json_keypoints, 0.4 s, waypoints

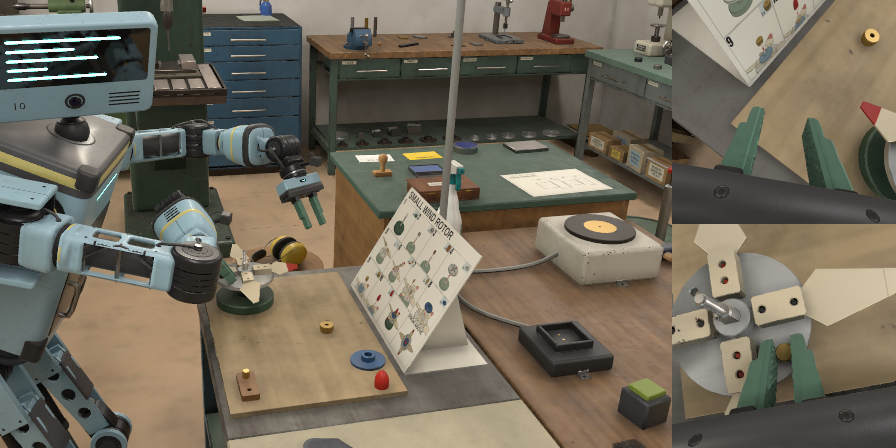R 403 50 106, 54 13 -83, 24 -97 1, 13. L 598 247 166, 41 -48 -77, -76 -64 0, 35. Base. Camera 610 -1607 933, 2 92 -38, 100 -1 3
{"right": {"points": [337.9, 34.6, 205.7, 399.3, 66.2, 106.1, 407.3, 33.7, 106.3]}, "left": {"points": [548.7, 304.9, 259.4, 576.6, 229.1, 166.5, 618.8, 264.7, 166.5]}, "base": [0.0, 0.0, 0.000]}

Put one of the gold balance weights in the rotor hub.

{"right": {"points": [338.1, 33.8, 205.5, 397.8, 71.7, 106.0, 408.6, 28.1, 105.9]}, "left": {"points": [548.4, 304.8, 259.4, 576.3, 229.0, 166.5, 618.4, 264.6, 166.5]}, "base": [-0.1, 0.0, 0.000]}
